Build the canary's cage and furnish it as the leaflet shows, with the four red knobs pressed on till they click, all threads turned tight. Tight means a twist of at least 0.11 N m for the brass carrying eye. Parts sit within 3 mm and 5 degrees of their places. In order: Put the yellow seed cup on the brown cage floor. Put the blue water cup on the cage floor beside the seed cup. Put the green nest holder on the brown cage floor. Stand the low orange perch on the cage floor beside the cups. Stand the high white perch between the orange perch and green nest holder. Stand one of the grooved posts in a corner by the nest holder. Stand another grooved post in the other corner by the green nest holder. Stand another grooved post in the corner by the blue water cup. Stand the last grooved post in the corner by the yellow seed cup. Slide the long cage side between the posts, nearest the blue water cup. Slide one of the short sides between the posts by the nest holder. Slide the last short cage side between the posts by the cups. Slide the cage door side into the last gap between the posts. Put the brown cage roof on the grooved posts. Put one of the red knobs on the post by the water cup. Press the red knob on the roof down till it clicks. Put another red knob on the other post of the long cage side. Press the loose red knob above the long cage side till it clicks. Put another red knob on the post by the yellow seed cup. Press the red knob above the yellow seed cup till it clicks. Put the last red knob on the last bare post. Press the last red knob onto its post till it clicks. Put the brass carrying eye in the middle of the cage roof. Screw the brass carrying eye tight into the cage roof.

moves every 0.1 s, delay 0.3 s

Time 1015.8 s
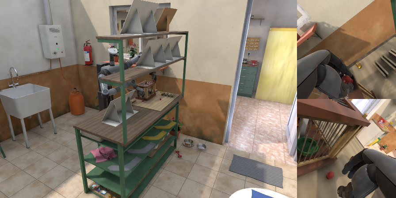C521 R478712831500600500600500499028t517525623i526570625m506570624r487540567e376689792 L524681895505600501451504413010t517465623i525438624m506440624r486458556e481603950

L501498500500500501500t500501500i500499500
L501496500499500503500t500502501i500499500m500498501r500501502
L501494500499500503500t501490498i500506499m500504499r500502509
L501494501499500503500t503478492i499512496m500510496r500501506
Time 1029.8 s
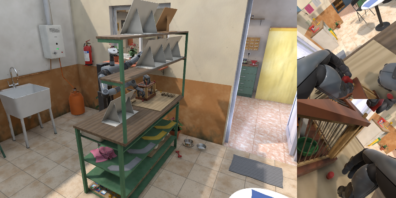C521 R478712831500600500600500499028t517525623i526570625m506570624r487540567e376689792 L497677847499600498412501548011t517466623i525438624m506438624r486457557e480601946

L500505500
L500505500
L500505500
L500505500
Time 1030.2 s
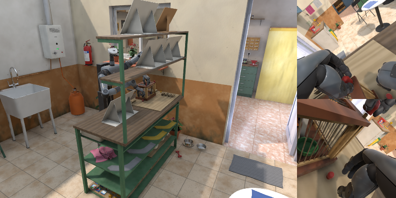C521 R478712831500600500600500499028t517525623i526570625m506570624r487540567e376689792 L496679847500600497413501548011t517466623i525438624m506438624r486457556e480601945

hold
hold
hold
Lt501494499i500503499m500503499
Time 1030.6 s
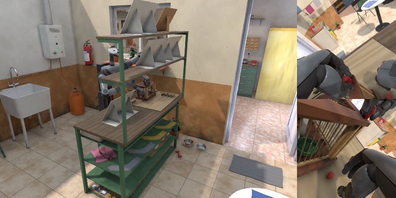C521 R478712831500600500600500499028t517525623i526570625m506570624r487540567e376689792 L496681847500600497412501548011t517466623i525438624m506438624r486457556e481602944

Lt500501500i500501500m500501500
Li500499500m500499500
Lt500501500i500498500m500498500
Lt500501500i500497500m500497500
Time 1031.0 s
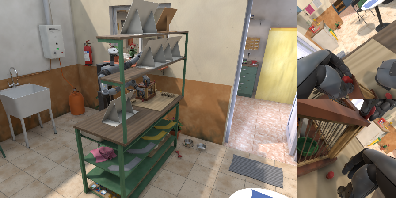C521 R478712831500600500600500499028t517525623i526570625m506570624r487540567e376689792 L496681847500600497412501548013t517467623i525438624m506438624r486457556e480602944

Lt500502500i500497500m500497500
Lt500503500i500497500m500497500
Lt500504500r500501503
Lt500504500r500501505
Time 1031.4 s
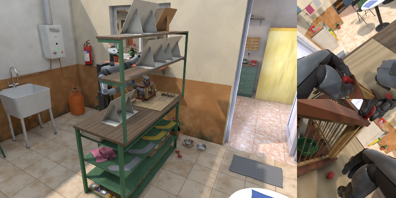C521 R478712831500600500600500499028t517525623i526570625m506570624r487540567e376689792 L496681847500600497412501548018t517469623i525434624m506435624r486457556e480602944

Lt500503500r500501505
L500499500t500502500m500499500r500501505
L500497500i500499500r500501505
L501494500m500499501r500501505
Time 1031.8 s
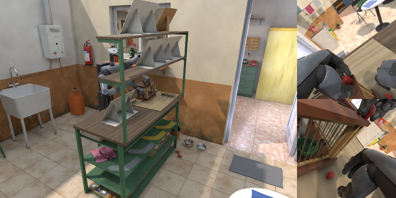C521 R478712831500600500600500499028t517525623i526570625m506570624r487540567e376689792 L496681847500600497412501548023t517473623i525433624m506433624r487458561e481602944

L501494500501500500500
L500494499
L500494499t500496500i500503500m500504500
L500494500m500505500
